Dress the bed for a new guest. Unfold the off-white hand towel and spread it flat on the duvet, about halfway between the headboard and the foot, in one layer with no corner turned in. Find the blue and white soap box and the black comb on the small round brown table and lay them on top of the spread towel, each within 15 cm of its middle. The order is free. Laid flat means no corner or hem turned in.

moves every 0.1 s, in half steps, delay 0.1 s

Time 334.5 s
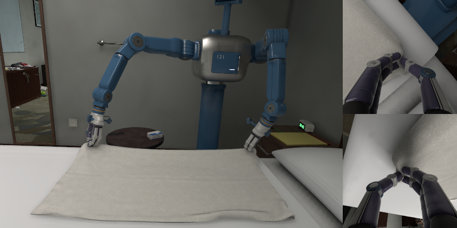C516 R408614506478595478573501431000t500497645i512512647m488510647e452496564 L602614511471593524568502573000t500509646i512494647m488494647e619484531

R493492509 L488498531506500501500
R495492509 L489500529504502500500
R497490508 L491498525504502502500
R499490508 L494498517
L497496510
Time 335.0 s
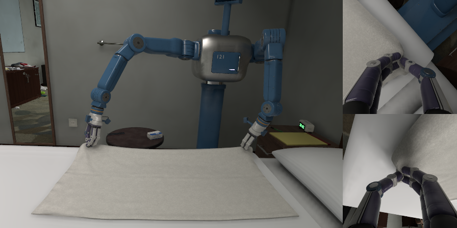C516 R406614506479595478573501431000t500497645i512512647m488510647e453497563 L599615517471592528569500573000t500509646i512494647m488494647e616484532

L497496506500500500500
hold
hold
hold
hold
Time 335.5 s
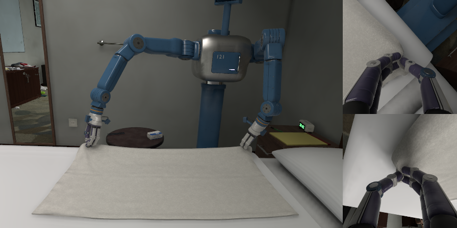C516 R405615506479595478573501431000t500497645i512512647m488510647e453497563 L599615518471591528569499573000t500509646i512494647m488494647e616484532

hold
hold
hold
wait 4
R501500510491502491500 L497506506488500513500
R499512510482502484500 L497514508479500522500
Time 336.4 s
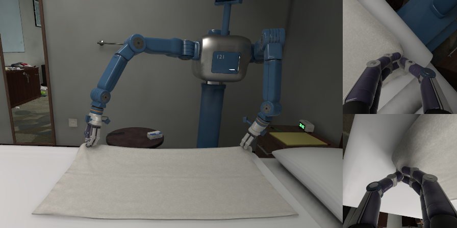C516 R405615506479595478573501431000t500497645i512512647m488510647e453497563 L599615518471591528569499573000t500509646i512494647m488494647e616484532

R499520508484500486500 L499524508482500518500
R500522502 L500528502
R500524500 L500530500496500504500
R500524500 L500528498
R500518502 L498520502
